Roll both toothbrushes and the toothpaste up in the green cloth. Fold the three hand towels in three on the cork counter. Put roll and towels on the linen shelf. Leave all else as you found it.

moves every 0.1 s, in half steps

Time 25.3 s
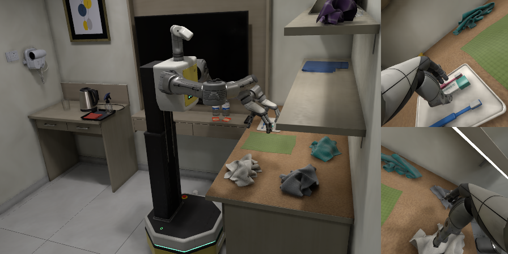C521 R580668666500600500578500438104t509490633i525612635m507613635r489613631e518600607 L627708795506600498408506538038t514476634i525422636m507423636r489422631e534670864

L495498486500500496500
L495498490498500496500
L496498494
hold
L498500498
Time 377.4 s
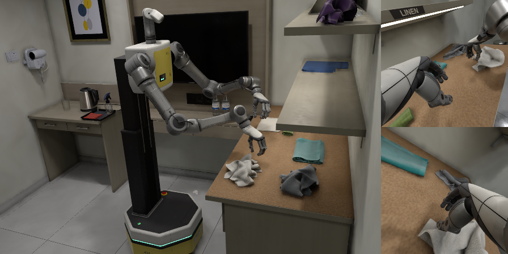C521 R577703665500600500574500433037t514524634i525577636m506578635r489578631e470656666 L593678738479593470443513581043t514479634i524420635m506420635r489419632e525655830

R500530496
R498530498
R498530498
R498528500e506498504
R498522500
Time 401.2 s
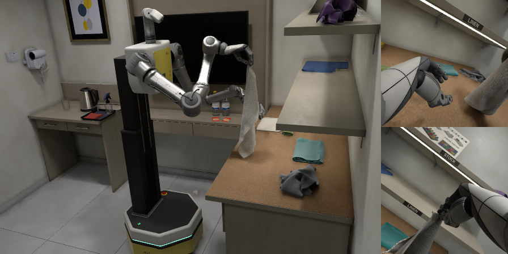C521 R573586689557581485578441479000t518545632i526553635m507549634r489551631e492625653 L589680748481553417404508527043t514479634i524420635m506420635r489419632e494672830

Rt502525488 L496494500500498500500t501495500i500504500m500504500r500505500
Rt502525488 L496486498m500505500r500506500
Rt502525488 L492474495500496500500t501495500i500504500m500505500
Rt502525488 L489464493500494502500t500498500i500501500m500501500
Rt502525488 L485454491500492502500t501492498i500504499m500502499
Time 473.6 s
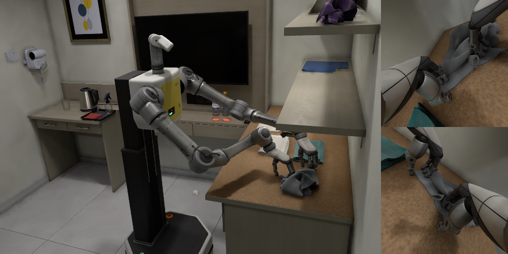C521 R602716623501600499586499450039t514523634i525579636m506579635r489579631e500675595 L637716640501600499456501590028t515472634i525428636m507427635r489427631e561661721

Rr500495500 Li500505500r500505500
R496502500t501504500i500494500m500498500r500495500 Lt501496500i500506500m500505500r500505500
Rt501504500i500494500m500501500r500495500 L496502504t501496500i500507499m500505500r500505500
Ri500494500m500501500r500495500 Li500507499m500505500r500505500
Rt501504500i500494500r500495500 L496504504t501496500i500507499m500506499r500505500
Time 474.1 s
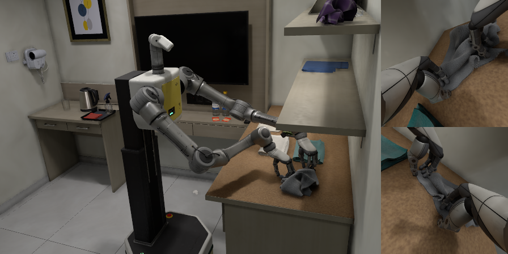C521 R602716623501600499587499450028t515529634i525569636m506579635r489570631e500675595 L637716640501600499457501590014t516465634i525436635m507434635r489436632e561661721

R498504500t501504500i500494499r500495500 Lt501496500m500505500r500506500
Ri500494499r500495500 Li500505500m500505500r500506500
Rt501504500i500495500r500495500 L498506504t501496500i500505500m500505500r500506500
Ri500496500r500495500 Lt501496500i499506500m500506500r500506500
Rt501504500i500496500r500495500 L496506504t501495500i499507500m500501500r500506500
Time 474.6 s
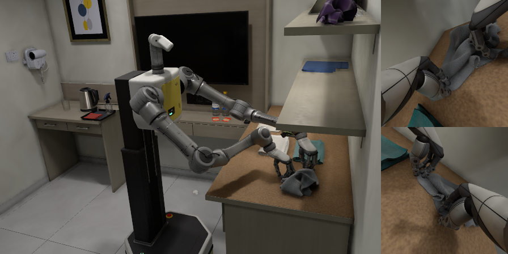C521 R602716623501600499586499450018t516535634i525561635m506579635r489562632e500675595 L637716640501600499457501590006t516462635i525441637m507439636r489445632e561661721

Rt501504500i500495500r500495500 L496506506t501494500i499508499
R498504500i500495500m500501500r500495500 Lt501493500i500508498
Rt501504501i500495500r500494500 Lt501495499i499506498m499503499
Rt501503500i500494499m500501501r500494500 L496506504t501490497i498507498m499506499
R498504500t501505500m500502501r500495500 Lt502485495i497509497m499508498
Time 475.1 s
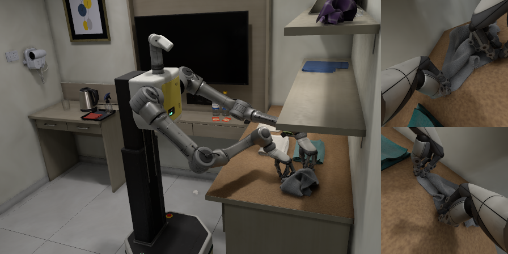C521 R602716623500600499586499450009t517540635i526553635m506579634r489553632e500675595 L637716640501600499457501590002t517460635i525445636m506438637r489448632e561661721

Rt501506500 Lt502485495
L498506506t502486495
Rt501506500 Lt502486495
R498504500t501506499i499499500m500501501r500507500 Lt502486496
Rt501508497i498496499m500499501r500510500 Lt502487496
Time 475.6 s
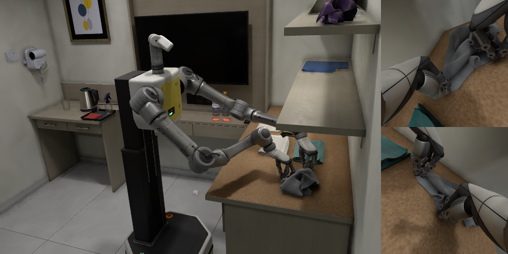C521 R602716623501600499586499450006t517545635i526555636m506579634r489555632e500675595 L637716640500600499457501590001t517459635i525445636m506439637r489448632e562660721

Rt501512495i497492497m500498500r500507500 Lt502486496
Rt501512496m500497500 Lt502487496m500506497
Rt501511496 Lt502487496
Rt501511496 Lt502487496
R496506500t501511496 Lt501487496
Rt501511497 Lt501487496
R496504500t501511497 Lt501487496
Rt501511496 Lt501487496
Rt501511496 Lt501487496
Rt501510496 Lt501487496
Rt501510496 Lt501487496
Rt501510496 L496504504t501487496
Rt501510496 Lt501487496
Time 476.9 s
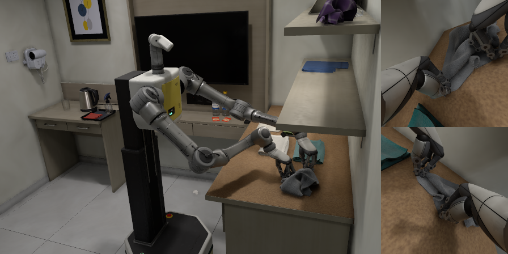C521 R602716622501600499587499450003t518547634i526555636m506578634r489560632e500675595 L637716640500600500457501590000t517459635i525445636m506439636r489448632e562660721

Rt501510497 L498506504t501487496
Rt501510497 Lt501487496
Rt501511497 Lt501487496
Rt501510496 Lt501487496
Rt501510496 Lt501487496
Rt501510496 Lt501487496
Rt501510496 Lt501487496
Rt501510497 Lt501487496
Rt501510497 Lt501487496
Rt501510497 Lt501487496
Rt501510496 Lt501487496
Rt501510496 Lt501487496
Rt501510496 Lt501487496
Rt501510497 Lt501487496
Rt501513495i497489496m500497500 Lt502484494i498510496m500507497
Rt503523490i496484493m500494499 L496504504t503474489i496516493m500510495
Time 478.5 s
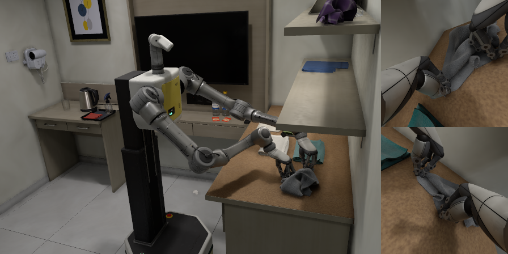C521 R602716622501600499587499450002t518548634i526555636m506578634r489560632e500675595 L637716640500600500457501590000t517458635i525445636m507439636r489448632e562660721

R496502500t504531484i494479490m500491498 L496502506t504466483i495520490m499512494
R496498502t504530484i492481491 L496500506500500500500t504466483i495521490
R496494502500502500500t503527486 L496494506t504467484
R496488500500502498500t503526486i492478490 L496490504498500500500t503473486
R494486500t503526487 L496486504t503474487
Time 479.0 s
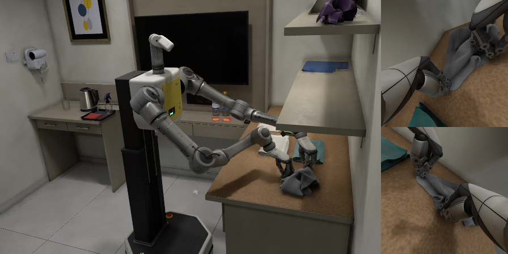C521 R602715623501600499586499449000t519554632i527557637m506570632r489560632e500675595 L637715641500600499457501590000t519450632i527445636m506448632r489448632e562661723

R494484498500500498500t503526486r500499500 L494484506498500498500t503475487m500503499
R494484500t503526486i492476489m500499500 L494482506498500498500t503475487i493521490
R494484500498498496500t503526486 L495484508496500498500t503475487
R492486501t503527486m500499500r500499500 L494486506496500498500t503475487
Rt503526486 Lt503475487
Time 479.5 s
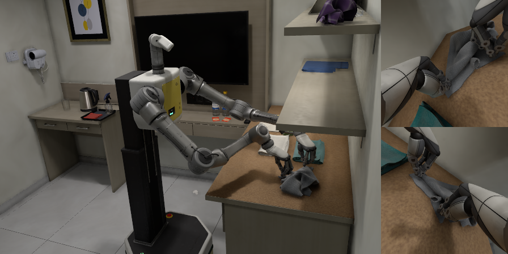C521 R601712623503600498586496450000t519555632i528557636m506569632r489559632e499675594 L636712642502600496457504590000t519450632i526445636m506448633r489448632e561662727

Rt503526486 L496494500t503474487i494519491r500496500
Rt503526486m500499500 Lt503474487
R498498500t502520488i493483492m500500501 Lt502479490i495516492m500502499
R496494500500498500500t503512491i495488494m500502501r500502500 L498498500t502489494i496510495m501500500
R496492500500492500500t499491499i498503500m500506502r500509500 L498496498t500498498i495504498m501497501
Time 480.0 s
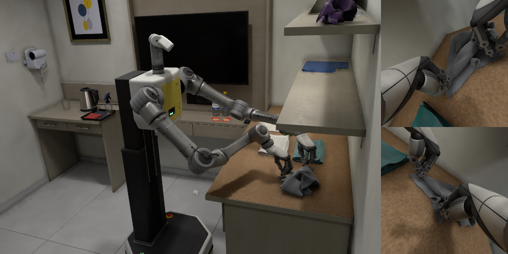C521 R600711623503600498587496451000t519555631i529557636m506569633r489560632e499675594 L636712642502600496457504590000t519448632i529445635m506447633r489444632e561662727

R496488498500486500500t495473502i498517501m500508502r500514500 L500492496498498498500t499506501i496500500m500496502
R494484498500478500500t496475502i500520501m500507501r500516500 L502490494496498496500
R492478499500472500500t496477502i501517501m500504501r500510500 L503490492494498496500
R492476499500468500500i498508499r500506500 L505490490494498496500t500503500
R492474499500464500500t499494500 L507490489494498496500i499502500
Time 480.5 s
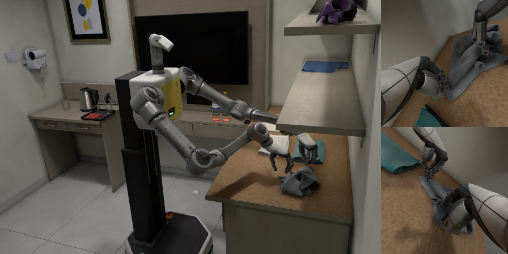C521 R599707622503600498596496472038t514523634i527578637m506578635r489578632e497673587 L638710640504600492455509589000t518453632i527444636m506444635r489444632e561663727

R492474499502464500500t500499500 L505490490494498496500
R494478498502466500500i499500500 L505490490494498496500
R496482498500466500500 L505492492494498496500t500498500i499502499
R498486498500466500500t500501501i499499500e500472468 L507496491494498496500t500498500
R498488500502466500500i500499499e502470468 L507500489492496497500t500499500
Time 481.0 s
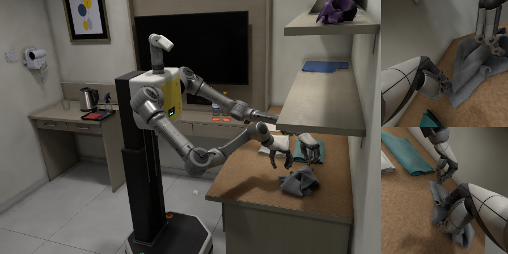C521 R599702622503600500600497503038t514523634i525578636m506578635r489578632e496668578 L640708637507599487454515588000t518454633i526444636m506444635r489444632e561663725

R498490500502466500500i500499499 L505502490492496495500
R498490500500464500500 L505504490492496495500
R498490500500464500500 L505502490494498494500
R498492498500468500500 L505502490494498496500
R498494500502474500500 L503502490494498496500
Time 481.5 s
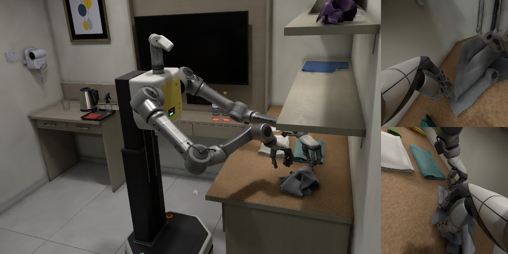C521 R599701622503600500595497532037t514524634i525577635m506578635r489578632e496661571 L642709634511597480452522585000t518454633i526444636m506444635r489444632e560664723

R498494500502482500500 L502502494
R498496500500490500500
Lt500499500
hold
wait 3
R498500502
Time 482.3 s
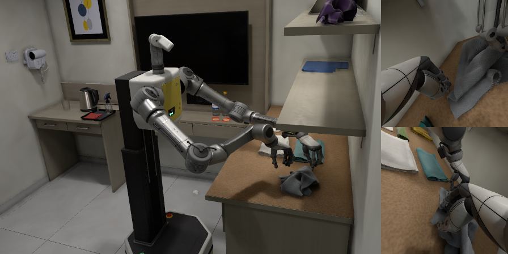C521 R599700622503600501592497538037t514524634i525577635m506578635r489578632e496659570 L643710633512597480452524585000t518454633i526444636m506444635r489444632e559664722

hold
hold
hold
R498498502500496500500 Lm501499500
R500498502500490500500 Lt499508501i501493501m501492501r500492501
R500496500500484500500 Lt497519501i501482501m500484501r500485501
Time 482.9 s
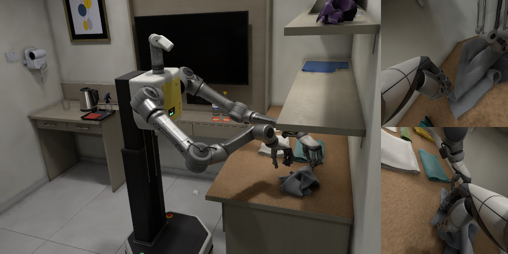C521 R599701622503600501590497543037t514524634i525577635m506578635r489578632e497658570 L643710633512597480452524585003t517459633i526440636m507438635r489440632e559664722

R500496502500478500500 Lt496524501i501480501m500481500r500482500
R500498502500472502500 Li500484500m500485500r500482499
R500498502500470502500 Lt499508500i499491499r500489499
R500498502500470502500 Lt500502500i498496498
R500498502498470500500
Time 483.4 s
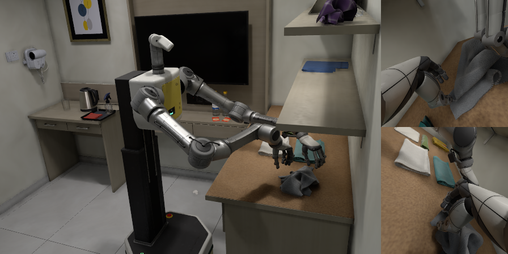C521 R599701623501600501577498564037t514524634i525577635m506578635r489578632e500653569 L643710633512597480452524585043t514479634i525420635m507420636r489419631e559664722

R502498502498470500500 L496490502498498500500
R500500504500472502500 L496482504
R500502504500472502500 L494474506500498498500
R502506502498472502500 L495470508500496498500
R502508502498472500500 L493470511500496500500
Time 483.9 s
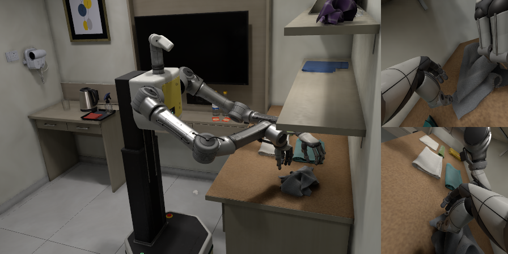C521 R600702623500600500558500581037t514524634i525577635m506578635r489578632e504648571 L642705634513597479450524583043t514479634i525420635m507420636r489419631e559665725

R500508504498474500500 L491476511500496502500
R498508502500476500500 L489488511502496502500
R500508500500478500500 L487498513506494504500
R500508500500480500500 L485502513511494507500
R498510500500480500500 L483504515515494509500
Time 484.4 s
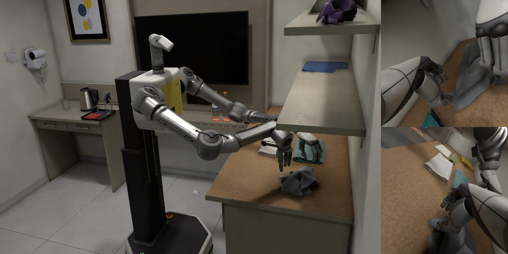C521 R601705623500600500540500591037t514524634i525577635m506578635r489578632e509647575 L640704638510598485446518582043t514479634i525420635m507420636r489419631e559666727

R498510500500482500500 L483504515515496509500
R498508502500484500500 L485506515515496509500
R498504502498488500500 L487504513513496509500
R498502500498492500500 L491502509509496507500
L494500504504498504500
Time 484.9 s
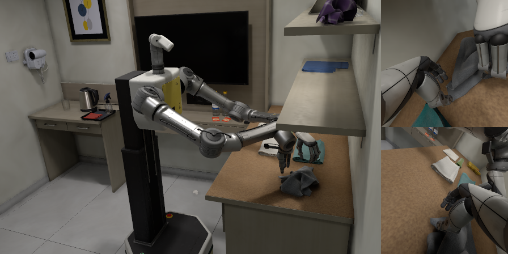C521 R601707623500600500530500595037t514524634i525577635m506578635r489578632e512646579 L637705641503600495442506581043t514479634i525420635m507420636r489419631e560665727

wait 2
L496496500
hold
Rr500499500 Lt500497500i500501500m500502500r500502500
L494500504i500500501m500501500
R496500500 L493504509t501492499i500503500m500502499r500502500
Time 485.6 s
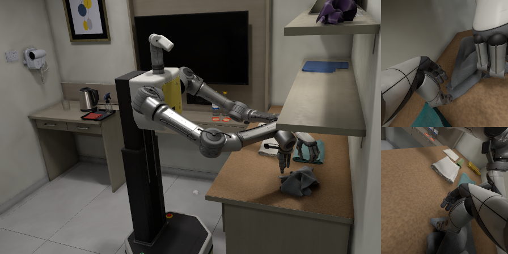C521 R601707623500600500530500595037t514524634i525577635m506578635r489578632e512646579 L636706642503600495442505581040t514476634i525420636m507421635r489421631e560665727

R496504500 L487508515502498500500t500499500i500502500m500501500
R496506500 L483512519502496500500i500502500
R496508500 L482516521502496502500
R496508500 L482516521
R494508500 L485516519502498502500
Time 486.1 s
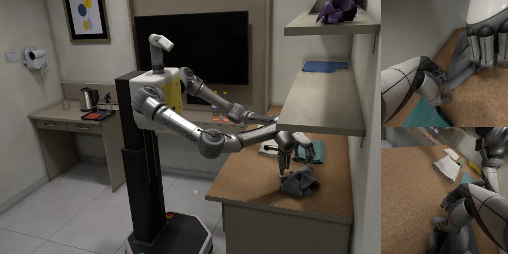C521 R601709623500600500530500595037t514524635i525577635m506578635r489577632e511647580 L633710647502600497440504580037t514476634i525422636m507422635r489422631e557669732

R494506500 L489514513
R496506500 L493514509500498500500
R496506500 L494514504
R496506500 L496514500
R496506500 L498514500
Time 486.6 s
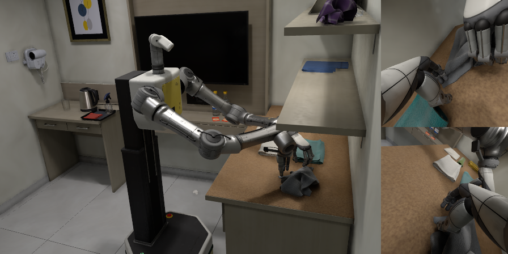C521 R600711623500600500530500595037t514524635i525577635m506578635r489577632e511648580 L632714648502600497439504579037t514476634i525422636m507422635r489422631e555671733

R496506500 L498512500
R496506500 L498508500
R496506500 L498504498
R498506500 L500502496
R498504500 L504500494
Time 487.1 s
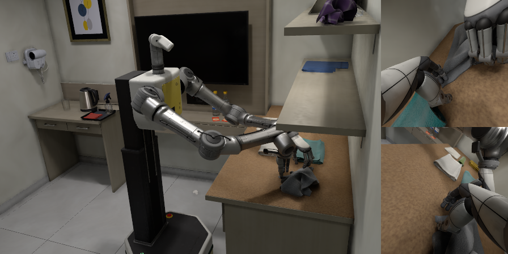C521 R600713623500600500530500595037t514524634i525577635m506578635r489577632e511650581 L632716647502600497439503579037t514476634i525422636m507422635r489422631e555672732

R498504500 L505498492
R496504500 L505496490
R496506500 L505496490
R498504502 L507498489
R498504502 L507498487
